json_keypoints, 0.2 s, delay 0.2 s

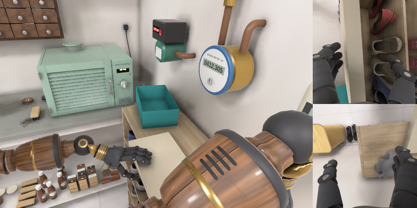R 699 -237 1114, 0 0 -100, 0 100 0, 126, tips 0 -75 145, 23 74 147, 0 74 147, -23 74 147. L 588 126 940, 81 -45 -38, -35 14 -92, 104, tips 0 61 146, 23 -61 147, 0 -60 147, -23 -61 147. Camera 428 -353 1518, 35 79 -50, 92 -39 3
{"right": {"points": [699.1, -236.7, 1234.3, 699.0, -309.7, 1114.3, 699.1, -163.6, 1114.3], "thumb": [0.0, -75.3, 145.1], "index": [23.0, 73.6, 146.7], "middle": [0.0, 73.6, 146.7], "ring": [-23.0, 73.6, 146.7]}, "left": {"points": [490.9, 179.5, 985.4, 565.9, 134.3, 882.7, 609.8, 116.7, 997.1], "thumb": [0.0, 61.4, 145.6], "index": [23.0, -61.2, 147.1], "middle": [0.0, -60.2, 146.8], "ring": [-23.0, -60.9, 147.1]}}

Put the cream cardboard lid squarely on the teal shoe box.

{"right": {"points": [699.0, -236.7, 1234.2, 698.9, -309.8, 1114.2, 699.0, -163.7, 1114.2]}, "left": {"points": [489.6, 179.0, 984.6, 574.3, 130.3, 896.6, 608.1, 123.7, 998.6], "thumb": [0.0, 52.8, 145.3], "index": [23.0, -52.3, 146.7], "middle": [0.0, -52.4, 146.6], "ring": [-23.0, -52.0, 146.7]}}
